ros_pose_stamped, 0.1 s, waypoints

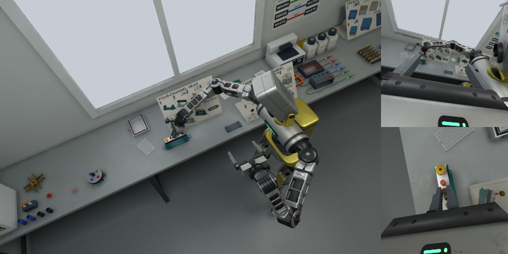R 574 -420 108, 52 -2 -86, -4 -100 0, 11. L 346 98 559, -5 -97 -25, -100 5 3, 110. Base. Camera 644 565 1629, -11 -54 -83, -90 41 -15
right_pose: {position: {x: 0.5740, y: -0.4202, z: 0.1076}, orientation: {x: 0.963, y: -0.019, z: 0.268, w: 0.005}}
right_gripper: {position: 0.0113}
left_pose: {position: {x: 0.3455, y: 0.0977, z: 0.5594}, orientation: {x: 0.552, y: -0.565, z: 0.415, w: 0.451}}
left_gripper: {position: 0.1100}
base: {forward: 0.0000, left: 0.0000, turn_left: 0.000}

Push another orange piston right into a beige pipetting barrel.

right_pose: {position: {x: 0.5740, y: -0.4201, z: 0.1082}, orientation: {x: 0.963, y: -0.019, z: 0.268, w: 0.005}}
right_gripper: {position: 0.0233}
left_pose: {position: {x: 0.3456, y: 0.0976, z: 0.5595}, orientation: {x: 0.552, y: -0.565, z: 0.415, w: 0.451}}
base: {forward: 0.0000, left: 0.0001, turn_left: 0.000}
